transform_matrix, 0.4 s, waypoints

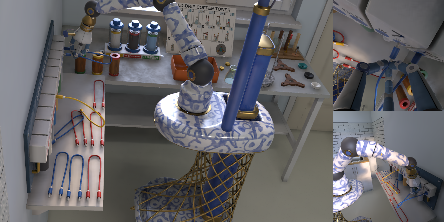R 583 -304 181, 27 -1 -96, -6 -100 -1, 1, tips 0 -9 145, 4 6 143, -7 5 143. Base. Camera 507 1519 1253, -17 -79 -59, -98 11 14
matrix: 0.960 -0.057 0.273 0.583 -0.057 -0.998 -0.006 -0.304 0.273 -0.010 -0.962 0.181; gripper: 0.001; thumb: 0.000 -0.009 0.145; index: 0.004 0.006 0.143; middle: -0.007 0.005 0.143
base: 0.000 0.000 0.000

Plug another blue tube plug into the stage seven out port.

matrix: 0.960 -0.047 0.274 0.589 -0.047 -0.999 -0.004 -0.303 0.274 -0.009 -0.962 0.180; thumb: 0.000 0.001 0.139; index: -0.004 -0.003 0.137; middle: 0.004 -0.002 0.137
base: 0.000 0.000 0.001
